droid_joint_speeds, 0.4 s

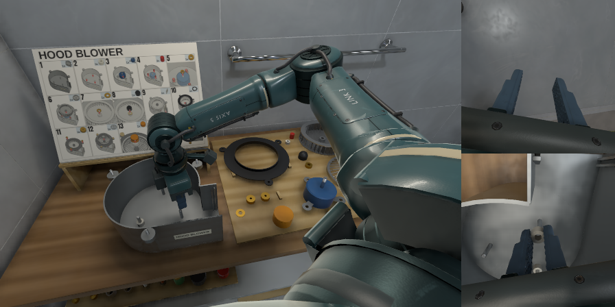R joints 98 41 -111 109 -89 72 -11, 430 -166 880, 0 1 -100, -97 23 0, 16. L joints -10 31 -90 30 -67 16 -149, -144 375 396, -42 -10 -90, -75 59 29, 41. Torso joints 374. Base. Head -40 40. Camera 95 -54 1312, 59 -49 -64, -64 -77 0

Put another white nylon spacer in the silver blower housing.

[-0.02, -0.02, -0.01, -0.01, -0.02, -0.02, 0.01, 0.92, 0.00, 0.00, 0.00, 0.00, 0.00, 0.00, 0.01, 0.63, 0.000, 0.000, 0.000, 0.000, 0.00, 0.00]
